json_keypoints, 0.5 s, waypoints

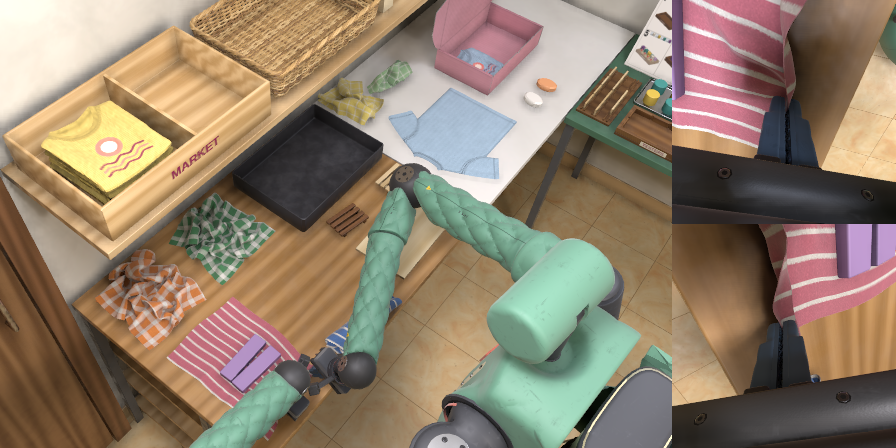R 500 124 835, 57 4 -82, 82 5 58, 2. L 496 251 830, 17 1 -99, -98 -6 -17, 2. Base. Camera -25 700 2474, 39 -46 -80, -73 -68 4
{"right": {"points": [431.3, 119.4, 933.3, 491.4, 123.5, 828.9, 509.0, 124.6, 841.3]}, "left": {"points": [476.1, 249.4, 948.6, 485.4, 250.0, 828.5, 506.8, 251.2, 832.1]}, "base": [0.0, 0.0, 0.000]}

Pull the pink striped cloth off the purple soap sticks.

{"right": {"points": [431.6, 119.3, 933.3, 492.0, 123.4, 829.2, 508.6, 124.5, 840.9]}, "left": {"points": [475.8, 249.6, 947.8, 474.7, 249.3, 825.8, 517.7, 251.8, 833.2]}, "base": [0.0, -0.1, 0.000]}
